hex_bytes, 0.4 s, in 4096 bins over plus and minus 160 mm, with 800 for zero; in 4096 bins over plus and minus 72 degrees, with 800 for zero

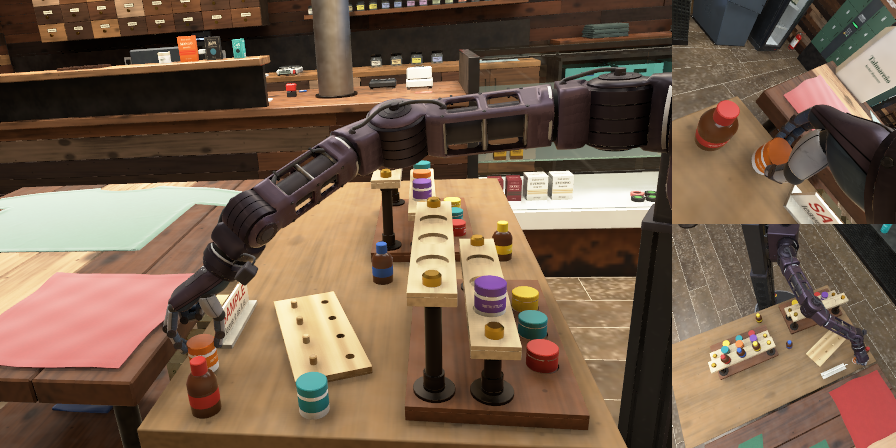R -230 419 691, -1 100 0, -100 -1 -8, 34, tips 13 13 105, 20 59 105, 5 60 106, -8 34 53, -18 33 48. Base. Camera 477, -2 34 94, 100 7 0

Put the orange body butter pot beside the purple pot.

8C875C45F801803754C4680380C7FF7FC7E37FF8008008008018007F18048037DE800800800
